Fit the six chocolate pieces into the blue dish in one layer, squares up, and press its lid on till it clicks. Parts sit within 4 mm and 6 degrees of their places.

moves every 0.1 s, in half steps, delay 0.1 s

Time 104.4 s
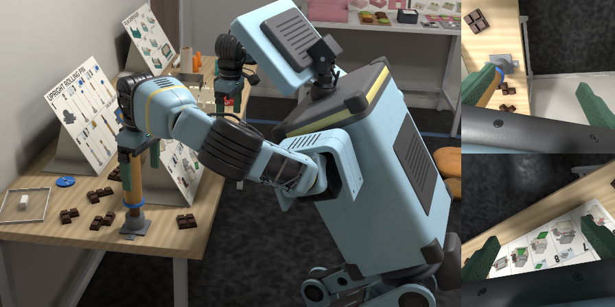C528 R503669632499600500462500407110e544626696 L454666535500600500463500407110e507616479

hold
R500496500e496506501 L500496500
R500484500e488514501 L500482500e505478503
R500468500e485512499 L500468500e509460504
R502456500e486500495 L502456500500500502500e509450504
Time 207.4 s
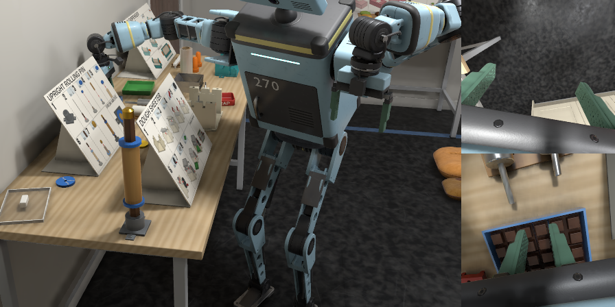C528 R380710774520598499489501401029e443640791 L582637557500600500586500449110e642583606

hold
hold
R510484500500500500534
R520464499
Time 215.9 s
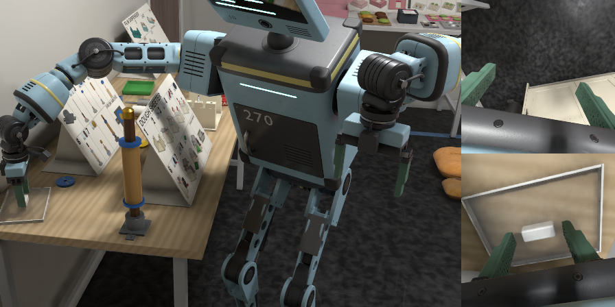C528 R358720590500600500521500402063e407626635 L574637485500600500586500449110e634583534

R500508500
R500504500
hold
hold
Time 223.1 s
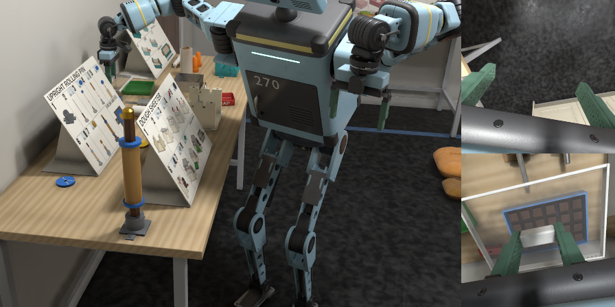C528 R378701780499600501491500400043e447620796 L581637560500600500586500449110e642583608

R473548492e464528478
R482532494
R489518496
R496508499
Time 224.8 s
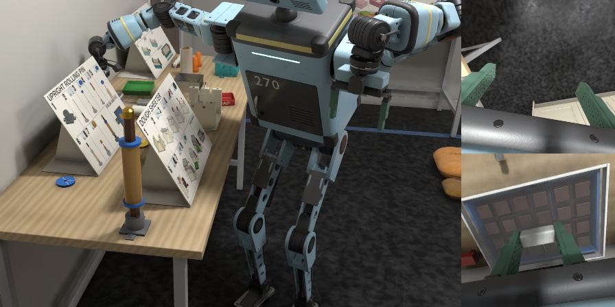C528 R369715778499600501491501400043e438627789 L581637560500600500586500449110e642583608

R500506500500500498500
R500506500
hold
hold
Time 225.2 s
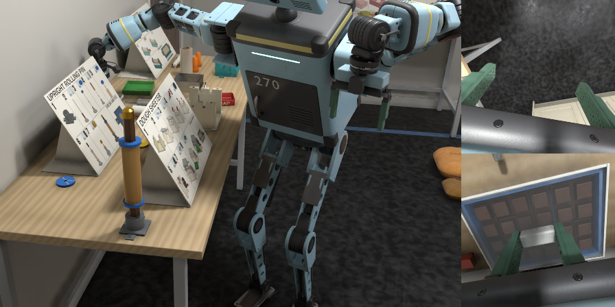C528 R369717778500600500491500400043e437627788 L581637560500600500586500449110e642583608

R500508500
R500514500
R500522500
R500528500
R500528500502500500500
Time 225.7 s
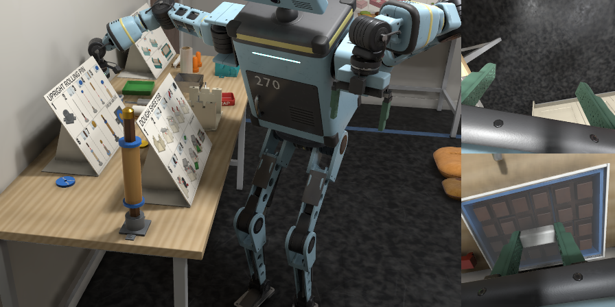C528 R369717778500600500491500400043e437627788 L582637560500600500586500449110e642583608

R500524500
R500512500
R500502500
R500496500
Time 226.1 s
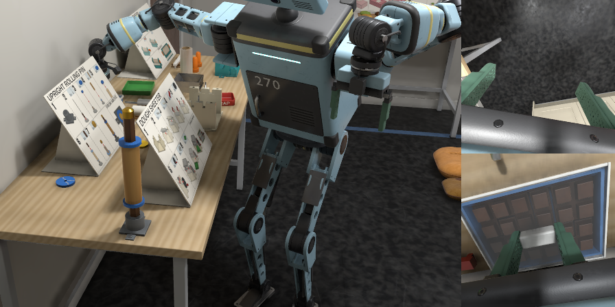C528 R369718778499600500490500401043e437627788 L582637560500600500586500449110e642583608

R500492500
hold
R501492498
hold
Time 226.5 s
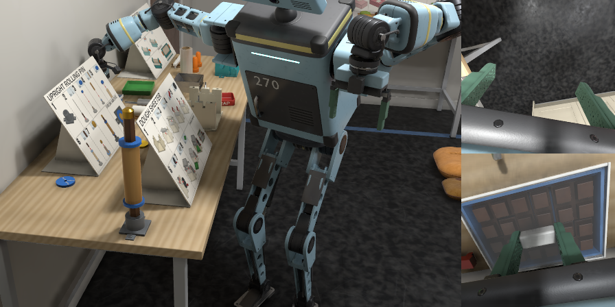C528 R369717778500600501491501400043e437627788 L581637560500600500586500449110e642583608

hold
R500498502500500500523
R500496502
R500480500
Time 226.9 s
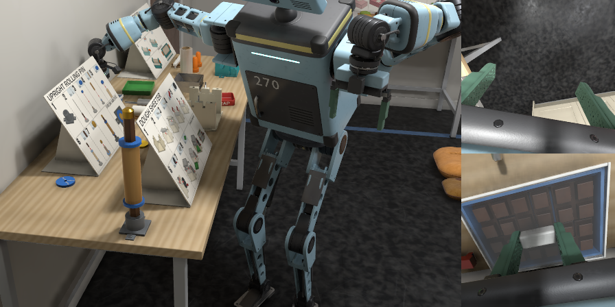C528 R369717778500600501491501400043e437627788 L581637560500600500586500449110e642583608

R502462500
R502440500
R500424500e521486518
R500428500
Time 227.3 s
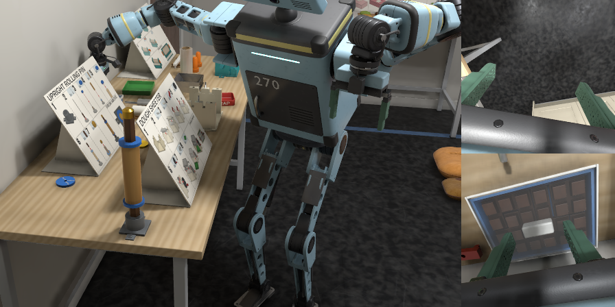C528 R369709778500600501491501400066e439624790 L581637560500600500586500449110e642583608

R500442500
R502462500
R500478500
hold
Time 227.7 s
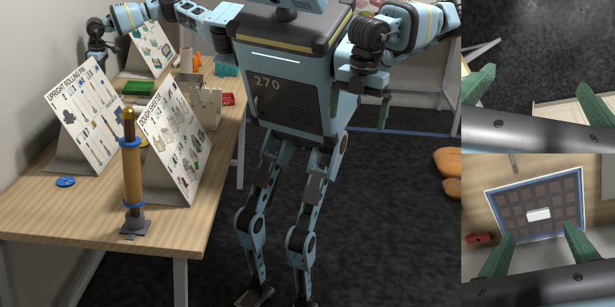C528 R369696778500600501491501400066e443622793 L581637560500600500586500449110e642583608

R500498500
hold
hold
R519494502
R540488505
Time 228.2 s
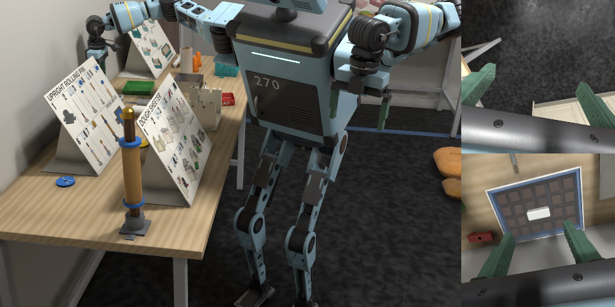C528 R369695778500600501491501400066e443621792 L581637560500600500586500449110e642583608

R564478511
R581472513e572474542
R585472513e578476541
R581474512e574476534
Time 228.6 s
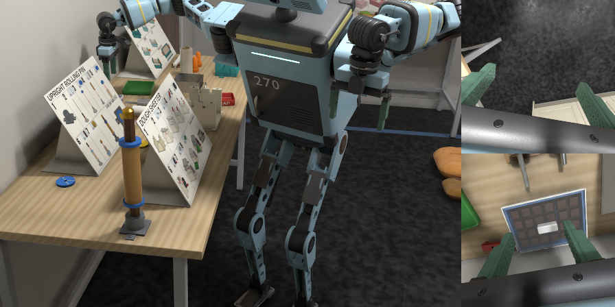C528 R385690780500600501491501400066e459615802 L581637560500600500586500449110e642583608

R568478508e563478524
R551484506e547486516
R534488504
R519492504
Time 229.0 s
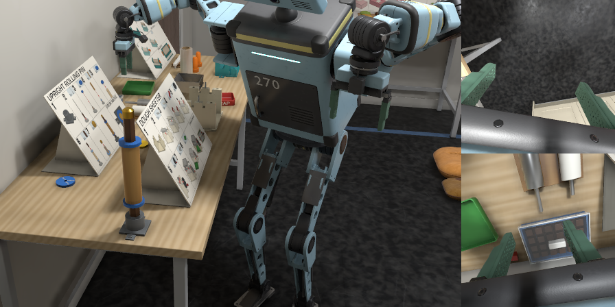C528 R397686782500600501491501400066e468612805 L581637560500600500586500449110e642583608

R511498502
hold
hold
hold
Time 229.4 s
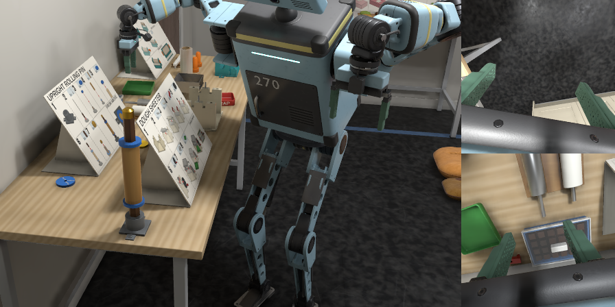C528 R400685782500600501491501400066e471611806 L581637560500600500586500449110e642583608

hold
hold
hold
hold
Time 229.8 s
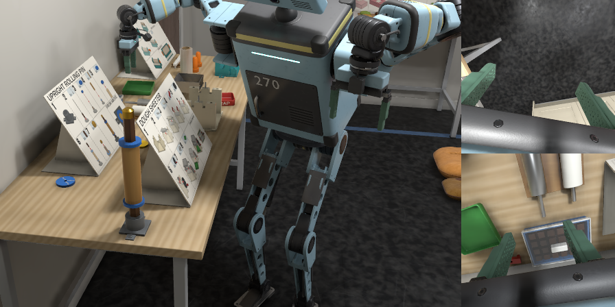C528 R400685782500600501491501400066e471611806 L581637560500600500586500449110e642583608

hold
hold
hold
hold
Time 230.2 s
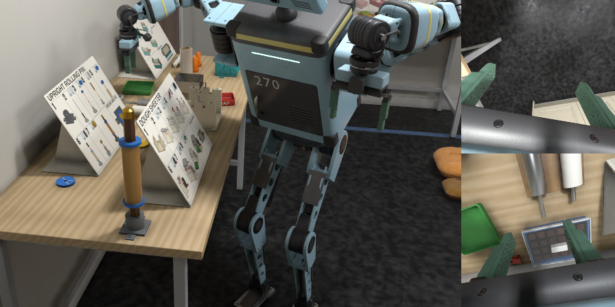C528 R400685782500600501491501400066e471611806 L581637560500600500586500449110e642583608

done
